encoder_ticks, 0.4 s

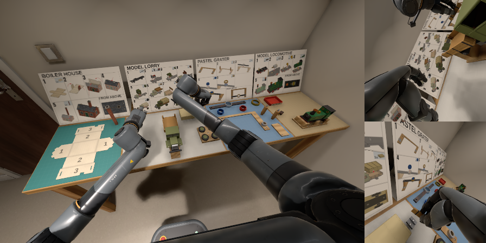R joints 49 17 -35 64 0 -102 101, 700 -215 109, 9 -4 -99, 32 -94 7, 0, tips 17 40 123, 24 55 125, 6 55 124, -13 41 58. L joints 11 28 -36 108 -24 -51 27, 620 141 110, 57 29 -77, -79 44 -43, 73, tips 17 -2 123, 28 -92 125, 6 -92 125, -13 -40 67. Torso joints 707. Base. Camera 128 -12 608, 67 -11 -74, -16 -99 0
2609,2246,1646,2781,2051,883,3196,0,17,40,123,24,55,125,6,55,124,-13,41,58,2178,2364,1637,3280,1771,1468,2359,73,17,-2,123,28,-92,125,6,-92,125,-13,-40,67,707,0,0,2048

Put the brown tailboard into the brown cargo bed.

2561,2309,1626,2978,2030,904,3080,0,19,59,116,23,45,121,6,47,120,-13,41,57,2181,2365,1636,3282,1780,1462,2354,74,17,-1,123,28,-92,125,6,-91,125,-13,-40,67,707,0,0,2048
